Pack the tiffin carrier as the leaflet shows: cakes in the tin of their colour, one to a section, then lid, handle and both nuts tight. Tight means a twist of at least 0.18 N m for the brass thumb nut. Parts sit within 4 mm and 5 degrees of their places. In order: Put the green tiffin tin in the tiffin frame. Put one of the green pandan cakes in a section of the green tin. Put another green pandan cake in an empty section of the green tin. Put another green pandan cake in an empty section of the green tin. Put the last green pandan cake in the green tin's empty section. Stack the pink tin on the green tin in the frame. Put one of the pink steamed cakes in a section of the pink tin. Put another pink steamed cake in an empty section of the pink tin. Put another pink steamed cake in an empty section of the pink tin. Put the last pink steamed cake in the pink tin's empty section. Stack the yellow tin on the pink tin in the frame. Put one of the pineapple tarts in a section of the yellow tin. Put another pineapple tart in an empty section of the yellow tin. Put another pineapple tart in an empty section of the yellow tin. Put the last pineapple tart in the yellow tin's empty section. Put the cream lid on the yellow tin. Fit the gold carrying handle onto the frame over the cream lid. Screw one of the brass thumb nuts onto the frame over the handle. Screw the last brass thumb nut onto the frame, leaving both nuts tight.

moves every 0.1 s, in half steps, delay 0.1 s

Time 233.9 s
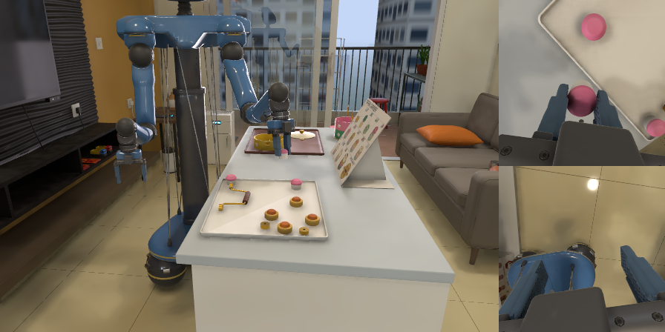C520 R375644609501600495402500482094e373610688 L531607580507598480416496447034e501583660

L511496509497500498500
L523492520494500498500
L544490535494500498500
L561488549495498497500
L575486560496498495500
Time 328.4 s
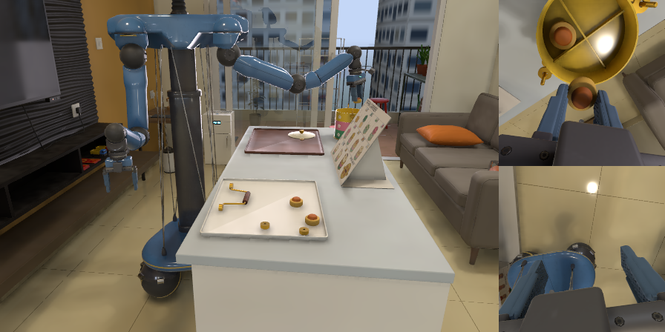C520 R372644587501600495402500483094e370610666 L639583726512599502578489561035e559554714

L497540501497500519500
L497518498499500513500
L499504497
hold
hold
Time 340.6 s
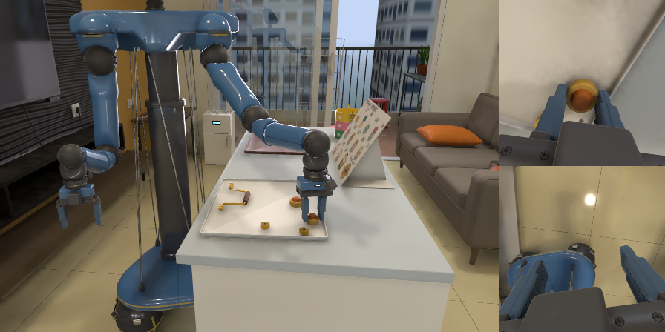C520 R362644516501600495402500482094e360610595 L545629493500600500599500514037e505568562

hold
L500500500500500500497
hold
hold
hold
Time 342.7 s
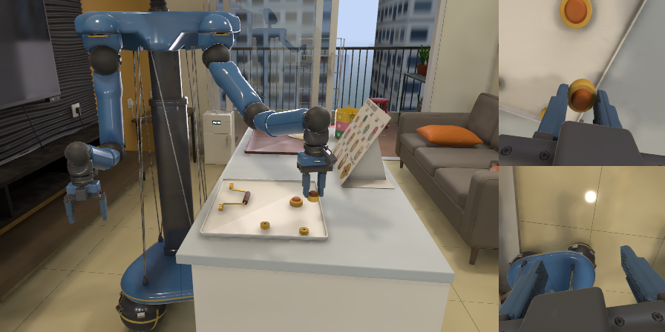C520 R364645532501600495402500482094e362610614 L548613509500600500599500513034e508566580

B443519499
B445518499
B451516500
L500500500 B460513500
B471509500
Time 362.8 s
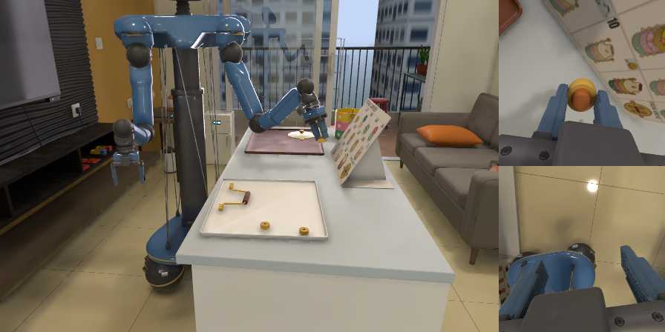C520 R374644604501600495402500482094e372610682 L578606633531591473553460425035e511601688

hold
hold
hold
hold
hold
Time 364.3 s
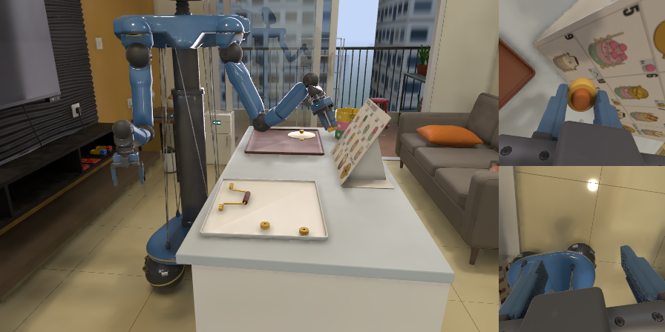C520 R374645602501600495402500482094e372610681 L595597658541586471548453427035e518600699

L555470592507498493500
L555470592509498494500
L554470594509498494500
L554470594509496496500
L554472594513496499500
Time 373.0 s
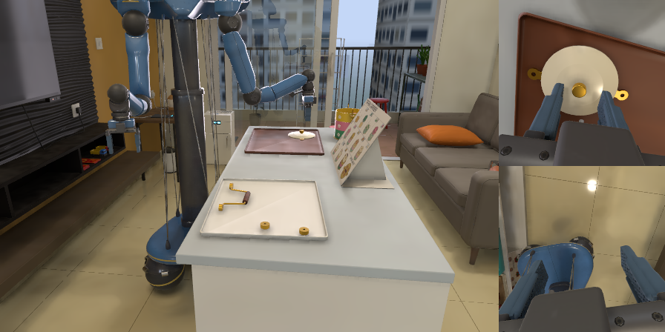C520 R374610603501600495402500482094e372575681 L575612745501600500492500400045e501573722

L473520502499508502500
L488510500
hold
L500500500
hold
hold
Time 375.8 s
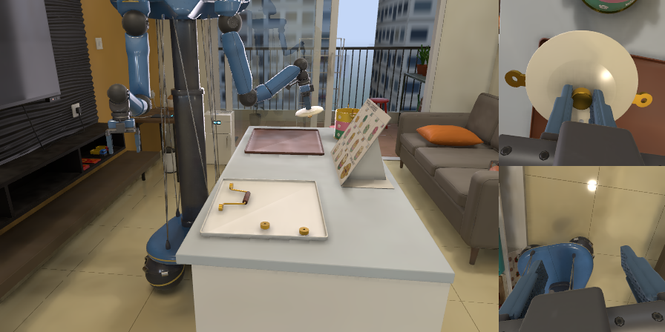C520 R374610603501600495402500482094e372575681 L584591744523597507489509401025e506572722

L597474486495500508500
L597476486495502511500
L596478488495502511500
L596478488497500512500
L594476487497500512500
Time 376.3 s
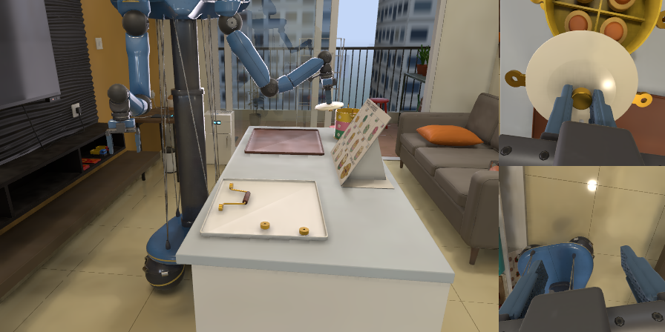C520 R374610603501600495402500482094e372575681 L611585740514599502488504401025e534557725

L594476487498500511500
L592480490496500510500
L579486491497500508500
L565492492498500506500
L549500494500500504500
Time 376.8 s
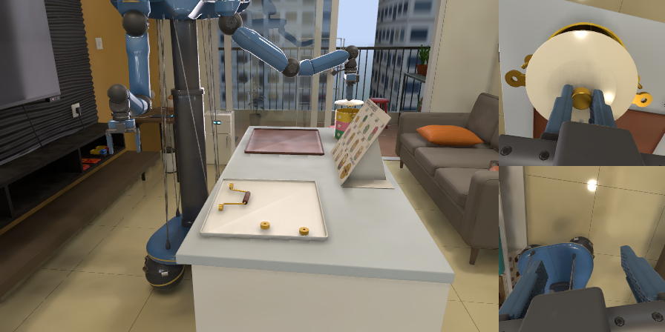C520 R374610603501600495402500482094e372575681 L635581736503600500487501401025e556530725

L525510497501500503500
L507516500499500502500
L500512500
hold
hold
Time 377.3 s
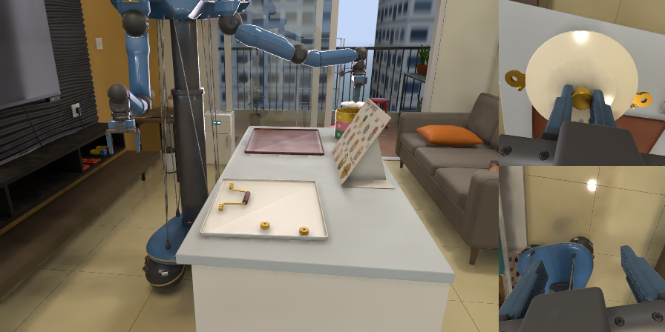C520 R374610603501600495402500482094e372575681 L640583735500600500487500401025e560522725

hold
L492498502
L482498503
L473500504
L472500503
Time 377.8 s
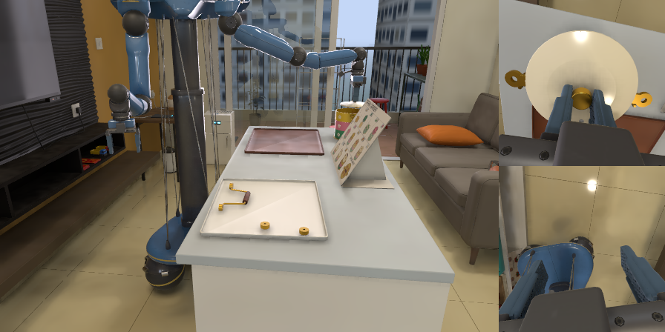C520 R374610602501600495402500482094e372575681 L637583735500600500487500401025e557529726

L477504502
L489506502
L497504501
hold
hold
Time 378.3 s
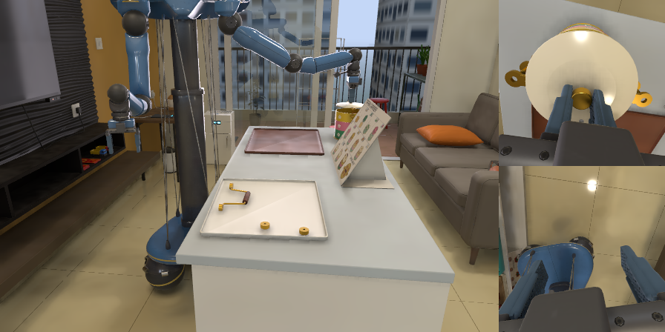C520 R374610603501600495402500482094e372575681 L634584736500600500487500401025e555533726

hold
hold
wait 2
L499496502
hold
hold
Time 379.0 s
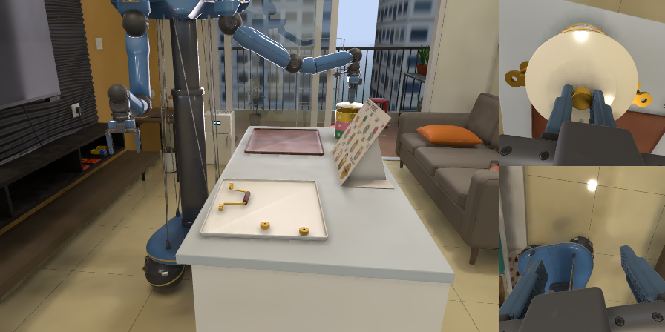C520 R374610603501600495402500482094e372575681 L634584736500600500487500401025e555533726

hold
L500502500
L500506500
L498508499
L498508499
L500506500
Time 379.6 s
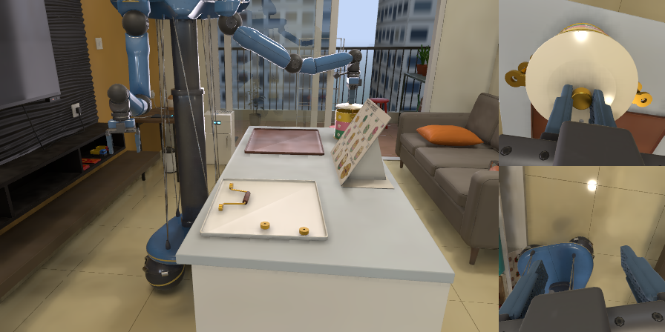C520 R374610603501600495402500482094e372575681 L634586736500600500487500401025e554533726

L500504500
L499502502
hold
hold
hold
L498506499
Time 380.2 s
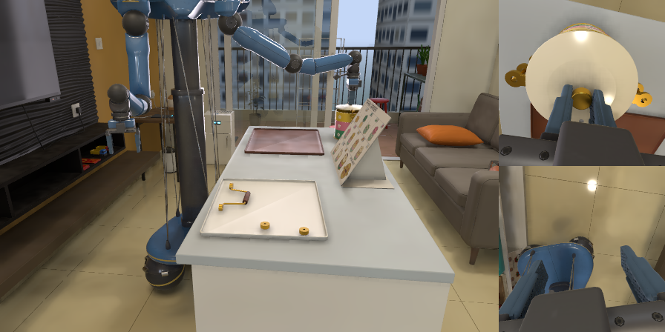C520 R374610603501600495402500482094e372575681 L634587736500600500487500401025e554534726

L498512499
L500514500
L500514500500500500517
L500508500
hold
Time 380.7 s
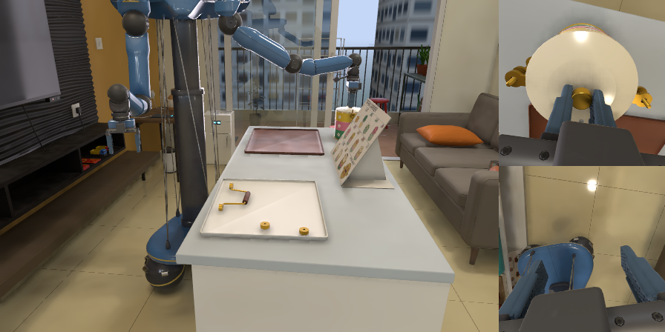C520 R374610603501600495402500482094e372575681 L634591736500600500487500401025e554534726

hold
hold
hold
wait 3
L500488500501500498500
L500470500502502497500
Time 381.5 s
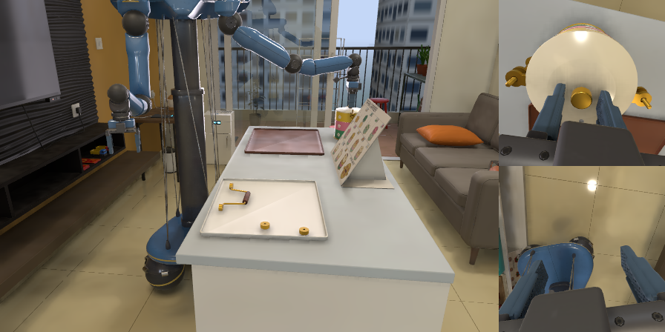C520 R374610603501600495402500482094e372575681 L634590736500600500487500401042e554534726

L498448499502506494500
L496434495500510493486
L487448480501514491500
L474472459502516489500
L461492439503518488500
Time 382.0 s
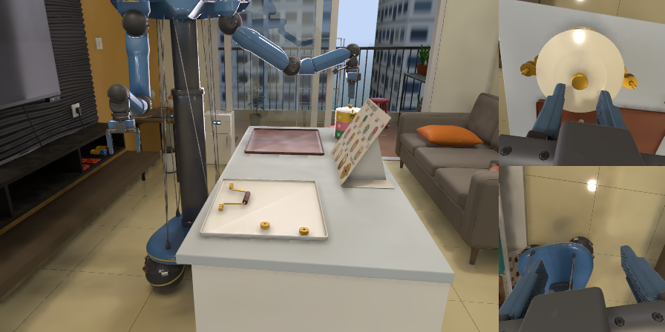C520 R374610603501600495402500482094e372575681 L632577733508600501479502402042e549541723

L449500424503520488500
L441504415500520488500
L438504411500520488500
L440504412501522487500
L440504412499522487500
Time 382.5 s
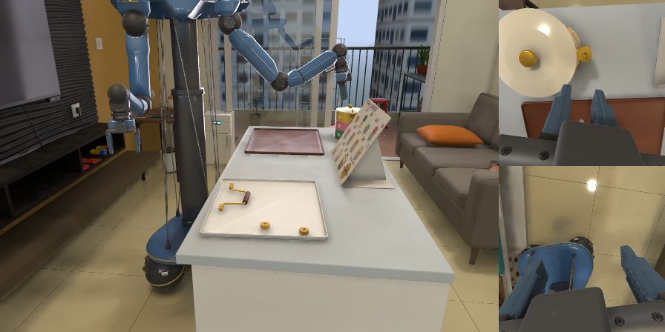C520 R374610602501600495402500482094e372575681 L616577712520598500462508408028e532559713

L438504411499522487500
L438504411499522487500
L439504409498522489500
L439504409496522491500
L437502410496522491500
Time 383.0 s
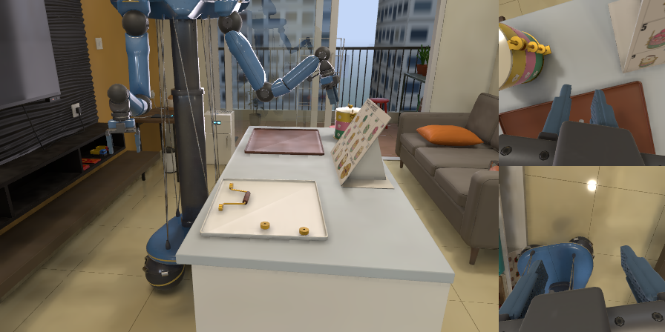C520 R374610602501600495402500482094e372575681 L599578687532595493445512418028e515568706

L438502411495522492500
L438502411494522494500
L437504410496522495500
L436504411495522497500
L436502411496522500500
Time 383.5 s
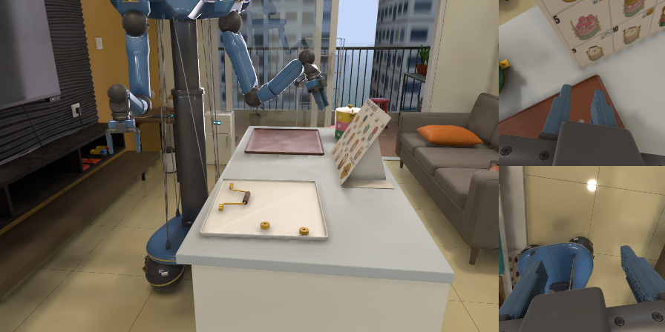C520 R374610603501600495402500482094e372575681 L581578663536592483430514430028e502572702

L436502411497522501500
L437504410496522502500
L436504411498522503500
L433504412500524504500
L433502412501522506500
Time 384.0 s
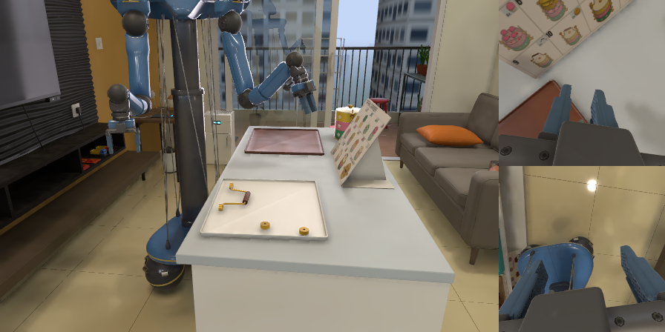C520 R374610603501600495402500482094e372575681 L563579639530592474417512446028e497573697

L435502413500522507500
L435502413503522507500
L433504412505522508500
L433504412506522509500
L433504415509522508500
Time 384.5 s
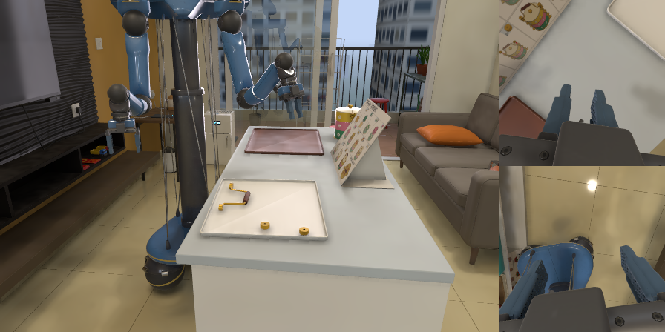C520 R374610603501600495402500482094e372575681 L544580615519594472407508465028e496569685

L434502417510522506500
L432502416510522506500
L432502416512522508500
L434502417512522508500
L435502416511522505500
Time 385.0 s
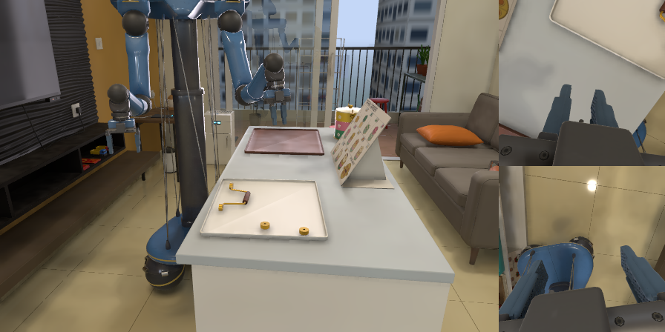C520 R374610603501600495402500482094e372575681 L525581592508598481401505486028e495561667

L435502416512522503500
L434502417512522503500
L436502419511520505500
L441500425510518504500
L448500433511518502500
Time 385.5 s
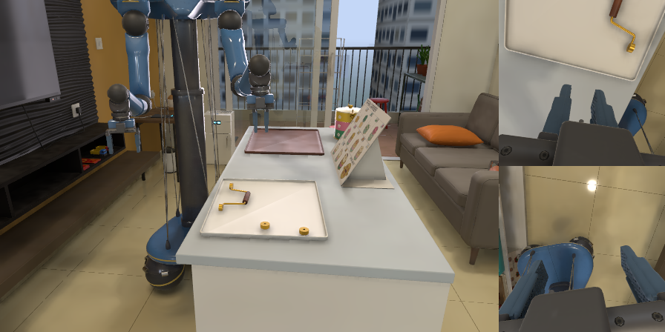C520 R374610602501600495402500482094e372575681 L506582570502600492400502506028e490546648

L464500453511514502500
L480498473511508502500
L493498488
L499498497
L502500501
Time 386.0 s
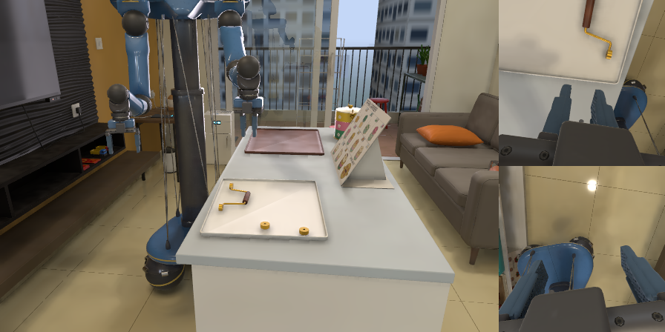C520 R374610602501600495402500482094e372575681 L499583561500600501401500515028e488535639

hold
hold
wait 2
L502500501
hold
hold
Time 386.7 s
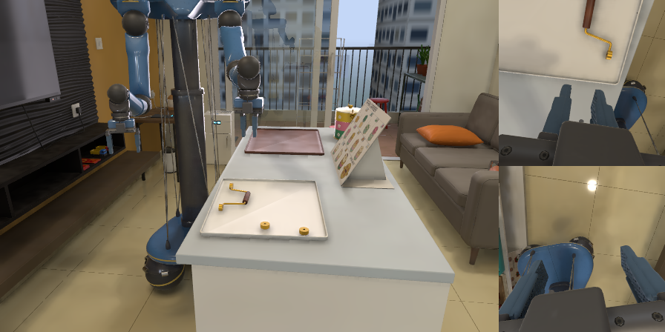C520 R374610602501600495402500482094e372575681 L499583561500600500401500515028e488535639

hold
B501500500
B506498500
B512496500
B518494500
B523493500
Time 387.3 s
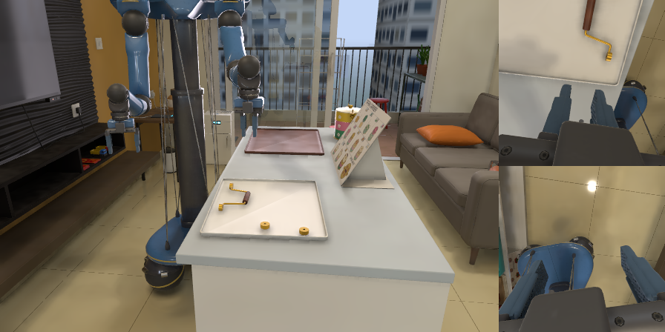C520 R374609600501600495402500482094e371575677 L499582558500600500401500515028e488535635

B527491500
B529490500
B530490500
B529491500
B527491500
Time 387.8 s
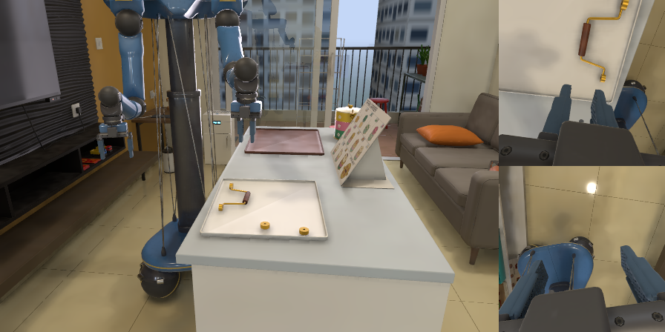C520 R371610583501600495402500482094e369575660 L496583541500600500401500515028e485535618

B524492500
B519494500
B513496499
B507498500
hold
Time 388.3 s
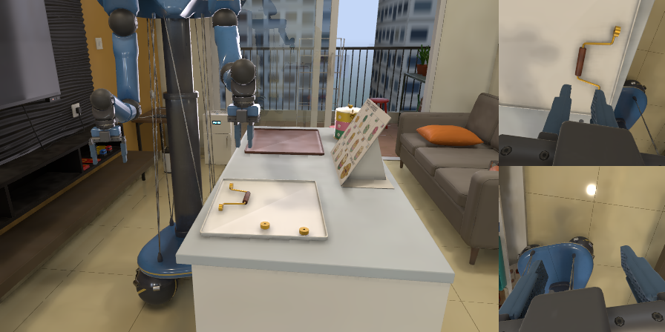C520 R370610571501600495402500483094e368575651 L495583530500600500401500515028e484535609

hold
hold
hold
hold
hold
